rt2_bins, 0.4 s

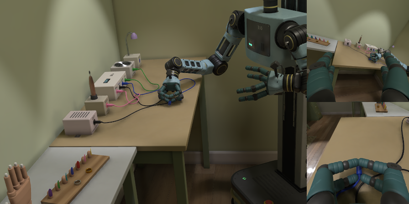R 537 -72 822, 40 74 -53, 88 -48 0, 0, tips 19 -4 110, 19 7 111, -19 13 109, -19 -7 109. L 385 366 1016, 71 -70 -7, -65 -69 32, 112, tips 19 66 131, 19 -66 131, -19 -66 131, -19 66 131. Base. Camera 1049 1565 1528, -24 -90 -38, -95 30 -11

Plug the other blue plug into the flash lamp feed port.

0 128 128 149 128 128 128 255 128 128 128 128 128 128 128 128 128 128 128 128 128 128 128 128 128 128 0 128 128 128 128 128 128 128 128 128 128 128 128 128 128 128
